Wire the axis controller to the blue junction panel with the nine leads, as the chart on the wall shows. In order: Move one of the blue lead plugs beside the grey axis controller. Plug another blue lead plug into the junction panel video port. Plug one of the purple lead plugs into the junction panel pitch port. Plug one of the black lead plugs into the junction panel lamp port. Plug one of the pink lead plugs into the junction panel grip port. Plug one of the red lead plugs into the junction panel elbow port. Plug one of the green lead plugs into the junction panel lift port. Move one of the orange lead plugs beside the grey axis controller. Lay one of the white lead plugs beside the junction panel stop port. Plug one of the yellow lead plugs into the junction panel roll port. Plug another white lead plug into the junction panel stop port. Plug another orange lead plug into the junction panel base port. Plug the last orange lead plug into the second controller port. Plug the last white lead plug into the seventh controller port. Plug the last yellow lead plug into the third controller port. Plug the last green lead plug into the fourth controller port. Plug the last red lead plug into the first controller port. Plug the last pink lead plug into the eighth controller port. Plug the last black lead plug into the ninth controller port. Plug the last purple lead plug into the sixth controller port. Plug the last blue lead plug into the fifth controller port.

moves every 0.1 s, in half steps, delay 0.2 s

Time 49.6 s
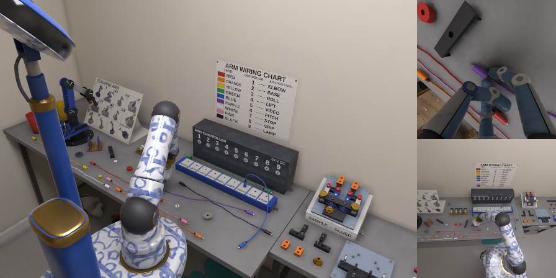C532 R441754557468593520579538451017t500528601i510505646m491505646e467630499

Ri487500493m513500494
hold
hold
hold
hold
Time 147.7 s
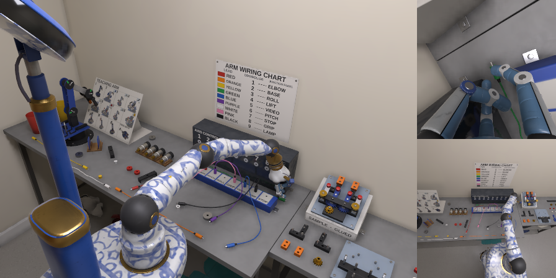C532 R589747538534594498406534505026t500528602i518507647m487508646e496674502

Ri501503500
hold
hold
hold
hold
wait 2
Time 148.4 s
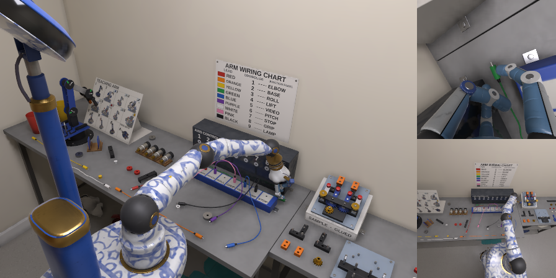C532 R589747538534594498406534505038t500528602i523513646m477513646e496674502

hold
R501516497500494500500
R501532494500490500500
R501532494
R499526498500498500500
R498516501
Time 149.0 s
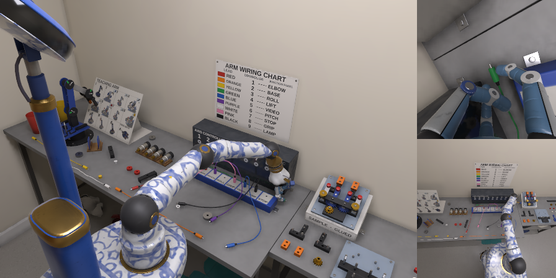C532 R589751537534594500406534501038t500528602i523513646m477513646e496676502

hold
hold
Ri492495500m509495500
Ri491495501m509495501
Ri491495501m509495501
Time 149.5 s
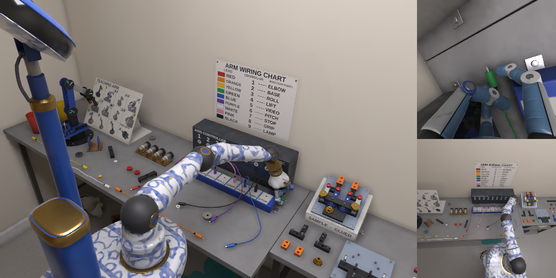C532 R589754537534594500406534500038t500528602i523513647m477513646e496677502

Ri491495499m509495499
Ri489494498m509495498
Ri488494497m513494497
Ri487494497m514496497
Ri484495494m517497494
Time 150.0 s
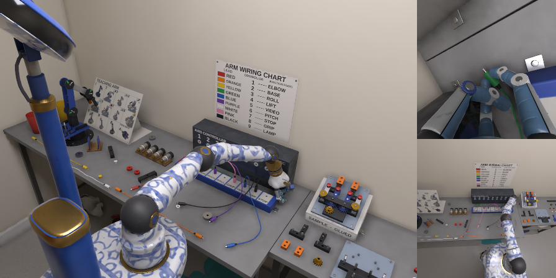C532 R589754537534594500406534500020t500528602i512505648m488504648e496677502

Ri481497492m518498492
R502502499i481500490m518501491
hold
hold
R512500489
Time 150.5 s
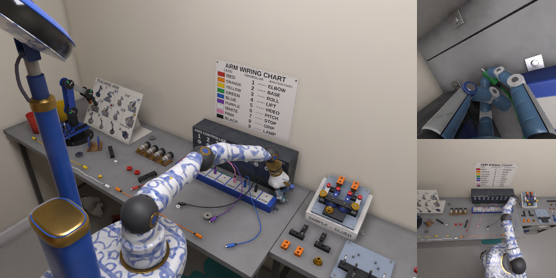C532 R589754537534594500406534500018t500528602i511504648m489504648e496677502

R523498480500502500500
R527498475500514500500
R525500476499526498500
R525504473499536496500
R522506471499540496500
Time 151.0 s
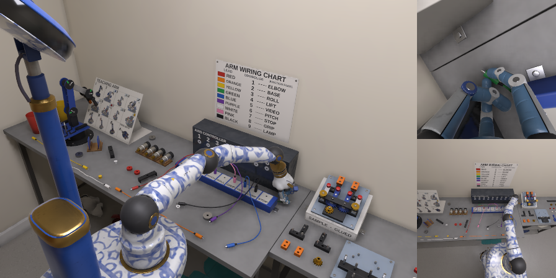C532 R594754532534594496407535510018t500528602i510504648m490506648e502679498

R520508469499536496500
R522510471501528497500
R515510480499516498500t500500499i497502498m502498498
Ri496503497m503497497
Ri494504497m504497496
